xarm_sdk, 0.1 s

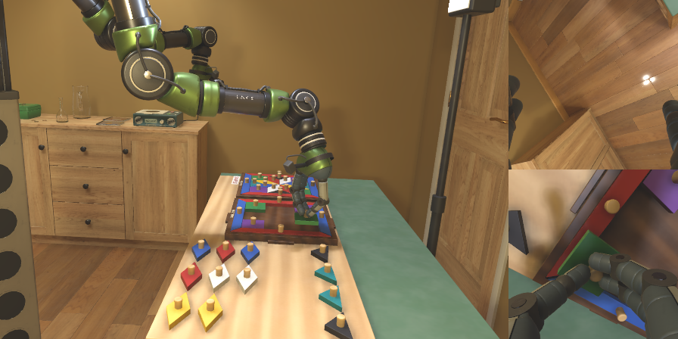R 430 -476 83, 1 10 -99, 10 99 10, 2, tips 0 -11 145, 12 5 145, -12 12 147. L 727 220 255, 48 0 -88, -88 0 -48, 126, tips 0 75 145, 12 -74 147, -12 -74 147. Base. Camera -350 -1049 427, 70 67 -25, 70 -71 4
right.set_servo_cartesian([430.1, -475.8, 83.0, 174.0, -0.3, 174.3])
right.set_gripper_position(14)
right.move_thumb(0.0, -10.9, 144.8)
right.move_index(11.5, 4.7, 144.8)
right.move_middle(-11.5, 11.8, 146.6)
left.set_servo_cartesian([727.5, 220.3, 255.3, -151.5, 0.0, -90.0])
left.set_gripper_position(850)
left.move_thumb(0.0, 75.2, 145.4)
left.move_index(11.5, -74.1, 146.5)
left.move_middle(-11.5, -74.1, 146.5)
base.move(0.0, 0.0, 0.0)

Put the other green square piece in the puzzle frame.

right.set_servo_cartesian([448.3, -464.8, 72.1, 173.7, -0.1, 174.3])
right.set_gripper_position(0)
right.move_thumb(0.0, -8.2, 143.8)
right.move_index(11.5, 5.7, 145.5)
right.move_middle(-11.5, 7.1, 144.8)
left.set_servo_cartesian([727.3, 220.2, 255.5, -151.4, 0.0, -90.0])
base.move(-0.1, 0.0, 0.0)
